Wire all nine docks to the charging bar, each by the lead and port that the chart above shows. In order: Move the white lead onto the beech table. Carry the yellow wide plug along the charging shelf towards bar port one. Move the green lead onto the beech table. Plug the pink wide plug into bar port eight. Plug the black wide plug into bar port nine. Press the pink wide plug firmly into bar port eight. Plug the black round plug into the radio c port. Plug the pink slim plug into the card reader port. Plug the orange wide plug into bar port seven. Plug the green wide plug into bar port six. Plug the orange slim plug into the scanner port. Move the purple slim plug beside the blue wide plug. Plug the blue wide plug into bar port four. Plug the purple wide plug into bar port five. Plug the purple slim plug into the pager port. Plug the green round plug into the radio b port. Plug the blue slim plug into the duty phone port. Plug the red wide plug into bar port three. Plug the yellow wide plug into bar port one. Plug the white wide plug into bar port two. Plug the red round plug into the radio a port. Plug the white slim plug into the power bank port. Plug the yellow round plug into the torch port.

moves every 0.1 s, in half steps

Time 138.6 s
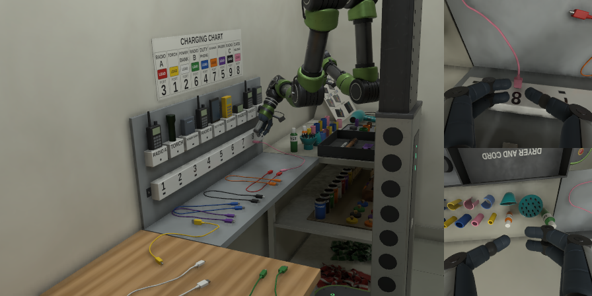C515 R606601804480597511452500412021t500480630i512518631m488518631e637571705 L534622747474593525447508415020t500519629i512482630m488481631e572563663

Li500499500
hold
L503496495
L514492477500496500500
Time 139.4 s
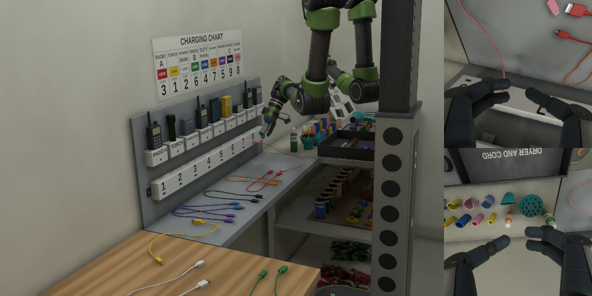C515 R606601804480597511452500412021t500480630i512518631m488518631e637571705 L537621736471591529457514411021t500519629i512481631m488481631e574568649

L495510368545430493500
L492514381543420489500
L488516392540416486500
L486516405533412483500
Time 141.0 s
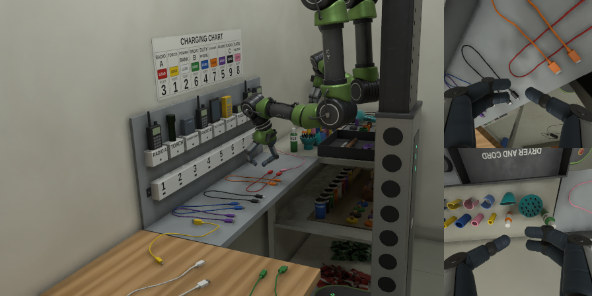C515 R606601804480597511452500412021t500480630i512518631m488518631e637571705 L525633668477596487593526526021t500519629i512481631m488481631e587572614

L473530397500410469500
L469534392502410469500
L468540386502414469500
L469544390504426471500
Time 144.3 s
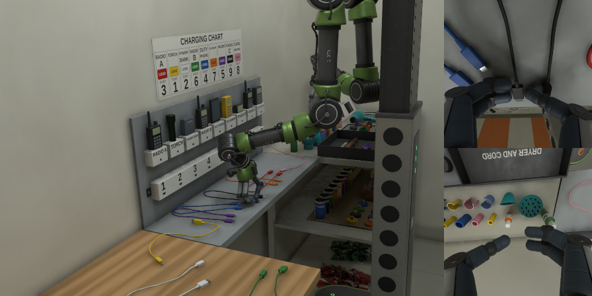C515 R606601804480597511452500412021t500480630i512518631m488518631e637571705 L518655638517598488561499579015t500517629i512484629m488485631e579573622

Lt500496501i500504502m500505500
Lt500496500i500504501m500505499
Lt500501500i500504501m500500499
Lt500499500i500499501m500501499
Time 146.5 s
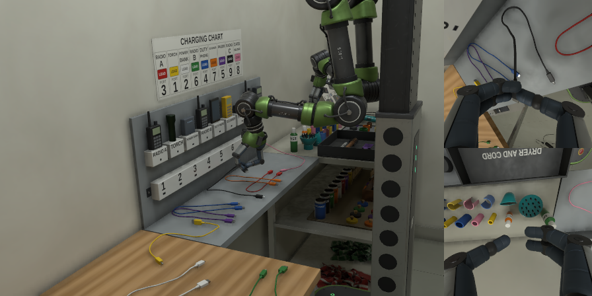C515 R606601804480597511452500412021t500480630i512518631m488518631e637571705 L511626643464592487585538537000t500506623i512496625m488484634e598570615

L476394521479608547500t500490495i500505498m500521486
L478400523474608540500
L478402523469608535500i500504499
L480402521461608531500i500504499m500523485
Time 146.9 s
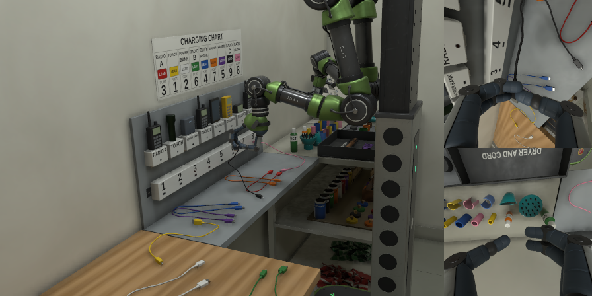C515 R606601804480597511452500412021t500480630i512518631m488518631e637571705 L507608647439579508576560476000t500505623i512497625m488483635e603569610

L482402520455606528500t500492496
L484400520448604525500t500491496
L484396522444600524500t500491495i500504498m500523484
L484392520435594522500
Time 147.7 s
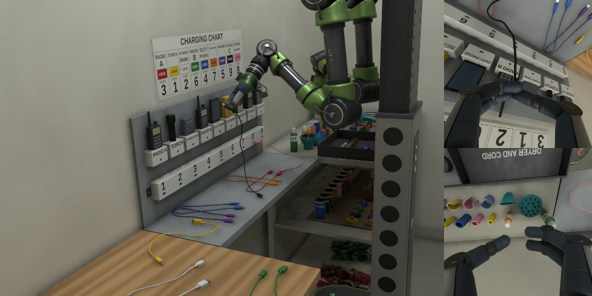C515 R606601804480597511452500412021t500480630i512518631m488518631e637571705 L500569655439578514482504402000t500504623i512498625m488484636e589571611

R509500504 L494366522408542511500t500490495i500505498m500525482
R517500511 L499352525421528504500
R524498516 L506346529435520501500
R529498521 L517348543450516496500
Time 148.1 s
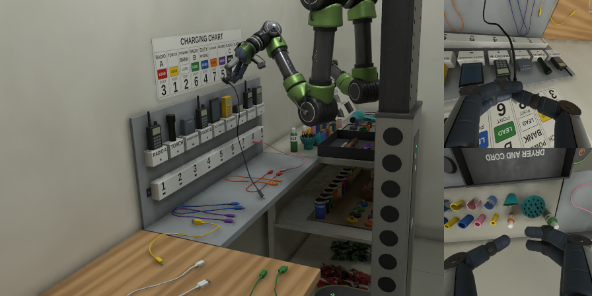C515 R608601806480597511452500412021t500480630i512518631m488518631e636572705 L500544659438577490465461415000t500503622i512498625m488484636e574572628

R535498523 L531358559461522492500t500492497
R540500526 L552386583473534487500
R543500530 L569418604478548484500
R543498528 L582452618485562485500t500493498m500526480
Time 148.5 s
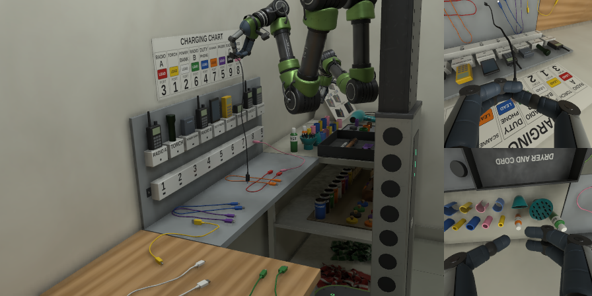C515 R614601810480597510452500412021t500480630i512518631m488518631e634572708 L507527671441580488449451429000t500502622i512498625m488484637e566567652

R540498524 L587474625488570484500
R533498520 L590490626493574485500
R526498515 L590496628497578484500
R516498509 L590500628503580483500
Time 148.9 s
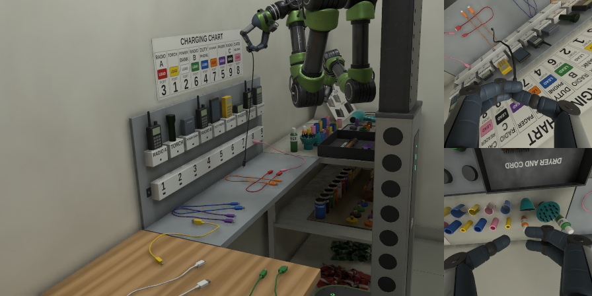C515 R620601815480597510452500412021t500480630i512518631m488518631e633572711 L524524697448585509419454464000t500502623i512498625m488484637e572563662

R511498504 L590502628506584480500
R504498501 L590502628514584477500
L590502628516584476500
L590502628510574478500t500494498m500526478
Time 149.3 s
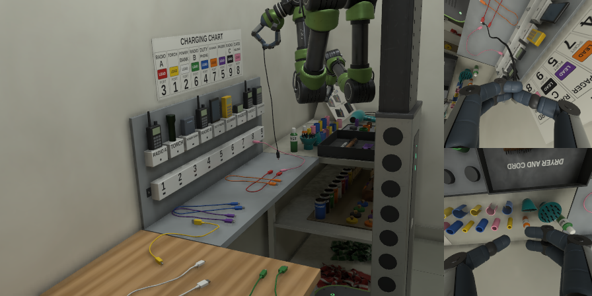C515 R621601815480597511452500412021t500480630i512518631m488518631e633572712 L539524720469589534406466505000t500502623i512498625m488484637e575561667

L590504630498562480500
L593510632488546484500
L592522630484536483500
L594550615484522481500
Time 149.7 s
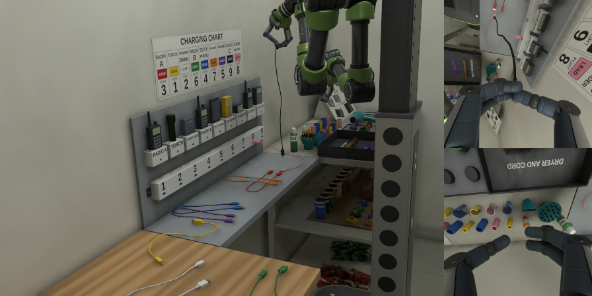C515 R621601815480597511452500412021t500480630i512518631m488518631e633572712 L555527742487593534409476532000t500502623i512498625m488484637e578555676

L587580592483510477500
L574614562483494477500
L559638537483480479500t500495499m500527477
L545656519486466482500
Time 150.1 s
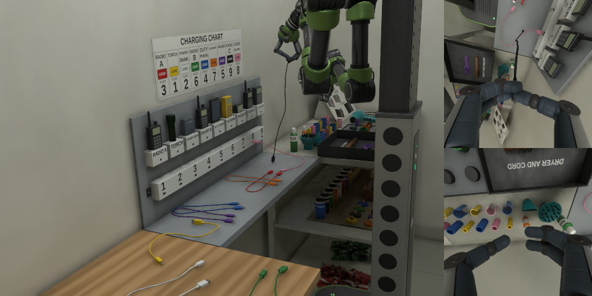C515 R621601816480597511452500412021t500480630i512518631m488518631e633572712 L567542753497597524406489532000t500502623i512498625m488484637e582555676

L540660514491456488500
R502498498 L536660515496448493500
L532658516501444494500
L524658517505440495500
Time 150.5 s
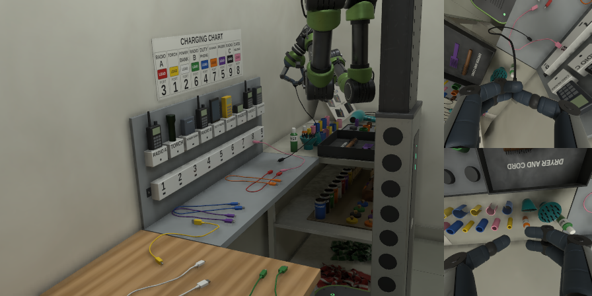C515 R621601815480597511452500412021t500480630i512518631m488518631e633572712 L574573756496598520400496500000t500502623i512498625m488484637e584559670

L514660518507436492500
L500658518510430488500
L484656520513426485500
L461650520517424482500t500495500m500527476
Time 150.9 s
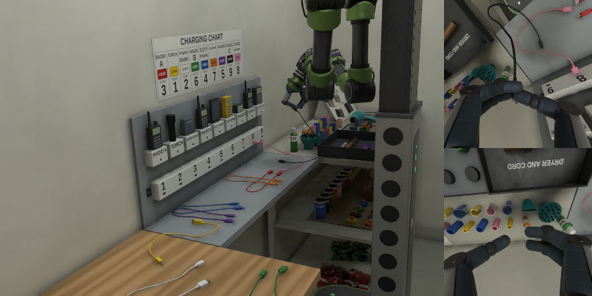C515 R621601815480597511452500412021t500480630i512518631m488518631e633572712 L573601760494597523408504460000t500503623i512498625m488484637e584560669

L443644522520426479500
L423632522522434479500
L411618523524446479500
L408594521525460481500
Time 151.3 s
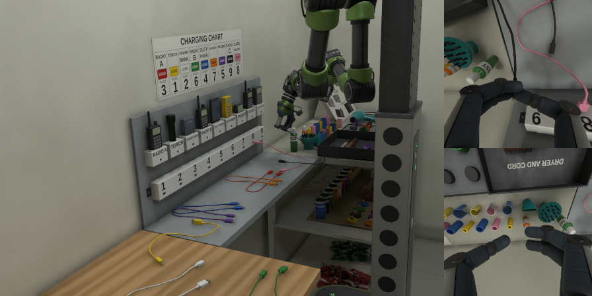C515 R621601815480597511452500412021t500480630i512518631m488518631e633572712 L560624765495594532430520431000t500504624i512498626m488484637e578558673

L416570518521474483500
L435546512516484487500
L453530508512490491500
L475514505t500492496i500505497
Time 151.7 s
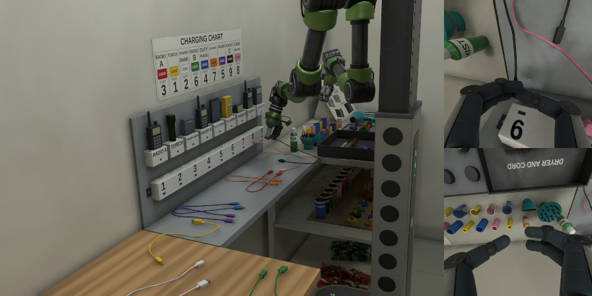C515 R621601815480597511452500412021t500480630i512518631m488518631e633572712 L550632767499592540439531427000t500505626i512498626m488484637e572556674

Lt500493497i500504498m500526478
Lt500496499i500501499m500523480
L500498498t500500502i500498500m500520483
Li500498501m500519485
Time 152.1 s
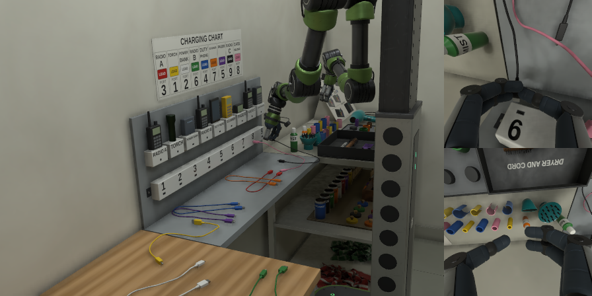C515 R621601815480597511452500412021t500480630i512518631m488518631e633572712 L549633768499591541440533427001t500511630i512498626m488487633e571556674

Lt500495498i500498501m500517488
Lt500490493m500512493
L501498496t500487491m500508497
hold
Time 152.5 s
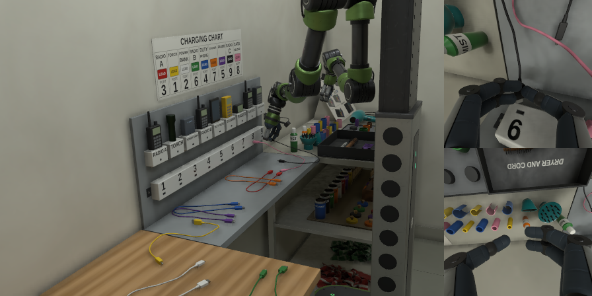C515 R621601815480597511452500412021t500480630i512518631m488518631e633572712 L549633768499591541440533427003t500513633i512497627m488491628e571556674

Lt500486489m500506499
hold
hold
Lt500492494m500514493
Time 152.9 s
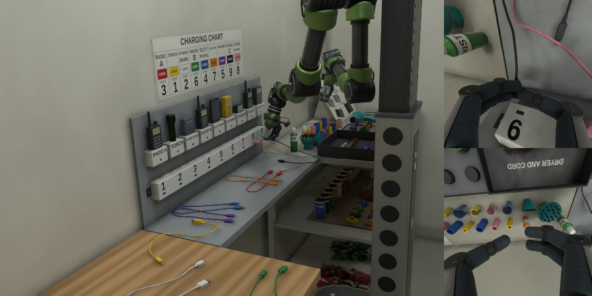C515 R621601815480597511452500412021t500480630i512518631m488518631e633572712 L549633768499591541440532427000t500507627i512496627m488484634e571556674

hold
Lt500495498m500516491
L497496496498500500500
L491492498496500501500
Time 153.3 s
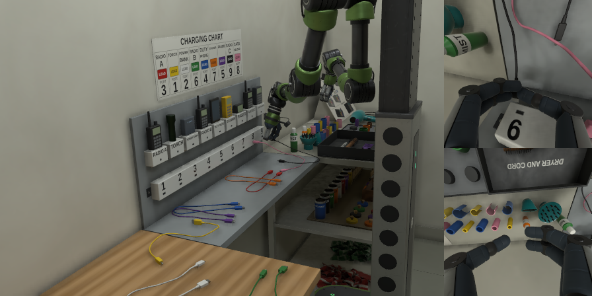C515 R621601815480597511452500412021t500480630i512518631m488518631e633572712 L548633768499591541440532427000t500507627i512496628m488484635e571556674

L485488497492498502500
L483486495492498502500
L483486495490498502500t500494496m500515492
L485488495492498502500
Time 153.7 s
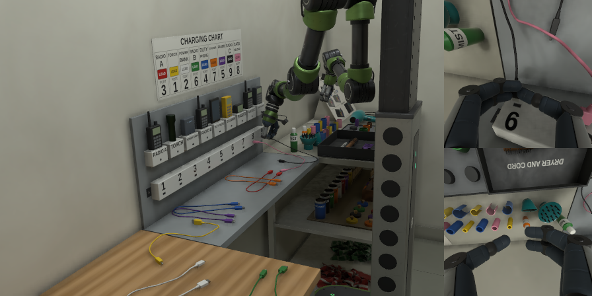C515 R621601815480597511452500412021t500480630i512518631m488518631e633572712 L545631767497593536441528424000t500507627i512496628m488484635e570555677

L487492499494500501500
L492498500
L494500501
L495502503
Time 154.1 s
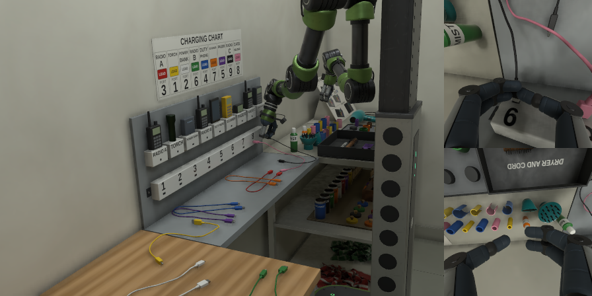C515 R621601815480597511452500412021t500480630i512518631m488518631e633572712 L544631768497594534441526424000t500507626i512496628m488484635e569553679

hold
hold
hold
hold
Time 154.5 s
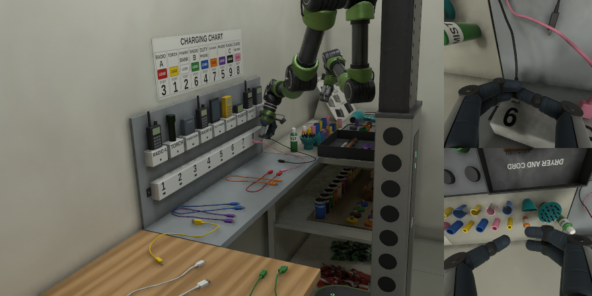C515 R621601815480597511452500412021t500480630i512518631m488518631e633572712 L543631768497594534440526424000t500507626i512496628m488484635e569552680

hold
Lt500494496m500514492
L499498496
hold
hold
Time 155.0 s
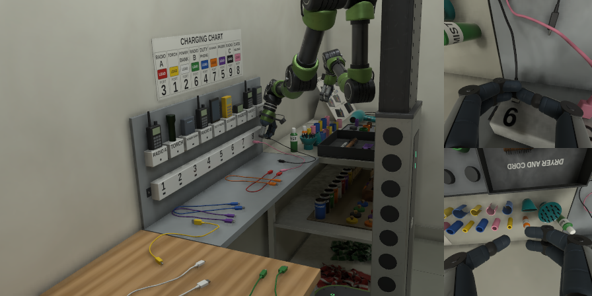C515 R621601815480597511452500412021t500480630i512518631m488518631e633572712 L543631768497594534440526424000t500507626i512496627m488484635e569552680

hold
L499500496507500494500
L497500496512500491500t500492494i500501499m500516491
L495500497t500491493i500503498m500517490
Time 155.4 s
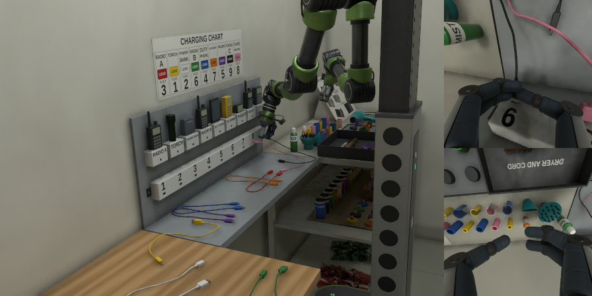C515 R621601815480597511452500412021t500480630i512518631m488518631e633572712 L543631768500592538441531425000t500506625i512496627m488484636e569554678

L496498499t500493495i500501499m500516491
L494498501t500493495i500502499m500518489
L494496501t500492494i500504498m500520488
L493494504t500490494i500505498m500521487
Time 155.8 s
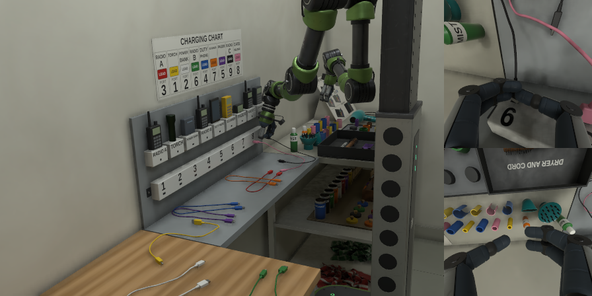C515 R621601815480597511452500412021t500480630i512518631m488518631e633572712 L543631768501592539441532426000t500505624i512497626m488484636e568554677

Lt500489493i500506497m500523486
L493492504500498502500t500488492i500506497m500524485
L493490504498498502500m500524484
L491490506m500525484
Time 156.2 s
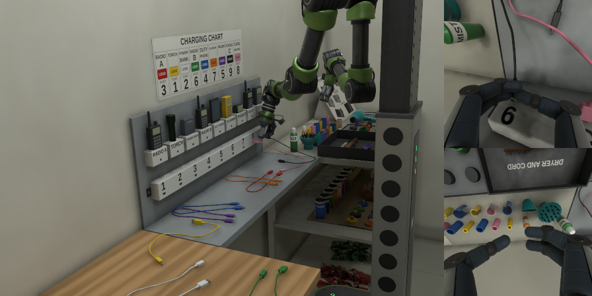C515 R621601815480597511452500412021t500480630i512518631m488518631e633572712 L543631768500592538442531425000t500503623i512497626m488484637e568554677

hold
hold
Li500506498m500525482
hold
L491494504
